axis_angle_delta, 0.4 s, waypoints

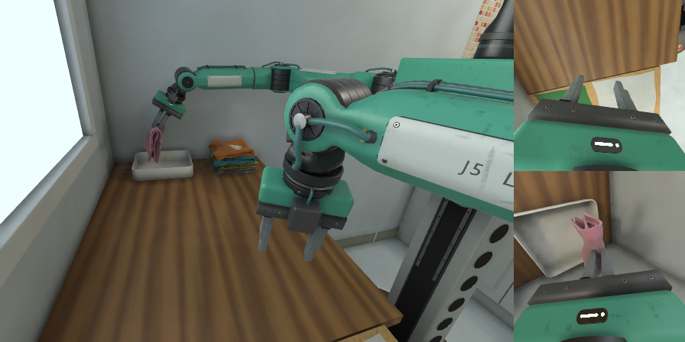R 804 -557 973, 54 -8 -84, 84 10 53, 8. L 568 162 977, 3 -16 -99, -93 35 -8, 59. Base. Camera 710 420 1227, -28 -87 -41, -96 28 8

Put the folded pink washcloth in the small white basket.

right position: 0.3 -1.3 -0.2; rotation: -0.17 0.07 0.98 1.5; gripper: 0.4
left position: 0.0 0.0 0.0; rotation: -1.00 0.09 -0.03 0.1
